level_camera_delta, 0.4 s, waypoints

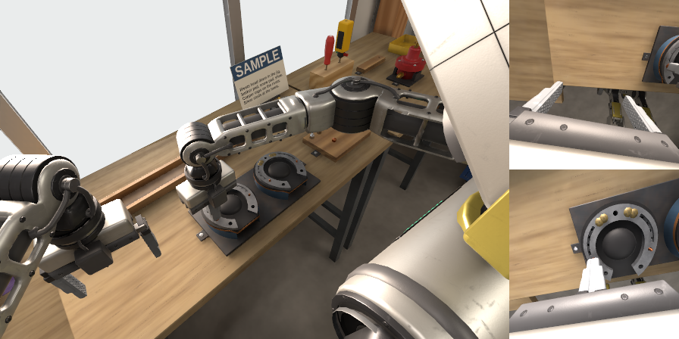R -122 508 359, -1 100 1, 75 1 66, 0. L -246 414 192, 0 100 0, 85 0 53, 110. Base. Camera 582, -4 72 70, 100 6 0

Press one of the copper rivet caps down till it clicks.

R503491503500500499500 L498501501500500500500 B500500500
